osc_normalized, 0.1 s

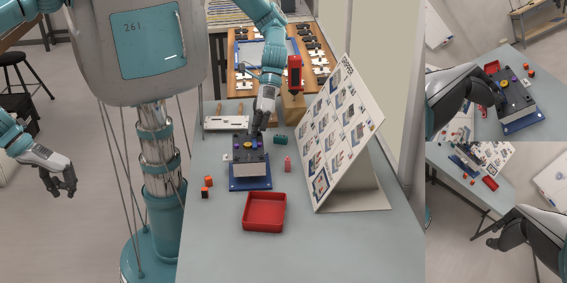R 413 -342 952, 0 0 -100, 58 82 0, 10, tips 15 29 125, 15 64 125, 7 44 74. L 346 203 915, -7 -32 -94, -93 36 -6, 0, tips 15 -35 125, 16 -55 126, 6 -44 66. Base. Camera 1409 -335 1599, -80 31 -51, 40 91 -9

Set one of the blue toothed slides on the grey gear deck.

[0.000, 0.000, 0.000, 0.000, 0.000, 0.000, 0.79, 0.000, 0.000, 0.000, 0.000, 0.000, 0.000, 0.000, 0.000, 0.000, 0.000, 0.000, 0.000, 0.000, 0.000, 0.000, 1.00, -0.001, 0.014, 0.002, -0.003, -0.014, -0.001, 0.000, 0.000, 0.000, 0.000, 0.000, 0.000]
